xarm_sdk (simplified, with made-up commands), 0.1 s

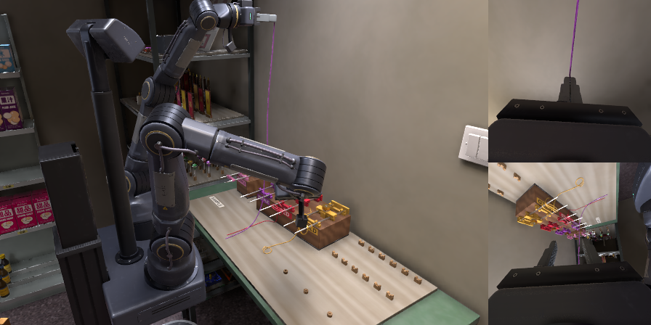R 369 -318 1081, 37 70 -62, -89 46 -1, 50. L 490 -43 1540, 100 -4 -5, 4 100 -1, 0. Base. Camera -165 -977 1522, 47 80 -37, 86 -51 -2
right.set_servo_cartesian([368.6, -318.1, 1081.3, -179.4, 51.9, -116.9])
right.set_gripper_position(384)
left.set_servo_cartesian([489.5, -42.5, 1539.6, -173.3, 87.0, -175.7])
left.set_gripper_position(0)
base.move(0.0, 0.0, 0.0)

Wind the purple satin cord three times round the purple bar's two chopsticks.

right.set_servo_cartesian([368.6, -318.4, 1081.3, -179.4, 51.8, -116.9])
left.set_servo_cartesian([487.5, -43.6, 1549.3, -140.2, 89.4, -143.8])
